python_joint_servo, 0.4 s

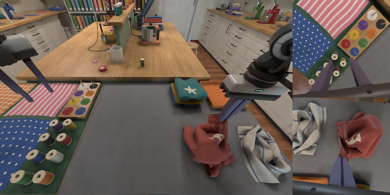R joints 121 65 -112 121 -75 89 -122, 375 -282 924, 0 1 -100, 9 100 1, 3. L joints 105 67 -81 101 100 -111 -93, 423 368 1000, 0 0 -100, 77 -64 0, 49. Torso joints 287. Base. Head 0 46. Camera 151 0 1257, 70 0 -72, 0 -100 0
right.servo_j([2.113, 1.134, -1.951, 2.107, -1.311, 1.550, -2.125])
right.gripper.move(0.003)
left.servo_j([1.827, 1.163, -1.417, 1.759, 1.749, -1.929, -1.627])
left.gripper.move(0.049)
torso.move(0.287)
base.move(0.000, 0.000, 0.000)
head.move(-0.001, 0.798)

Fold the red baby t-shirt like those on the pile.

right.servo_j([2.238, 1.087, -1.884, 1.993, -1.118, 1.656, -1.935])
right.gripper.move(0.000)
left.servo_j([1.826, 1.163, -1.417, 1.759, 1.749, -1.928, -1.628])
head.move(-0.001, 0.800)
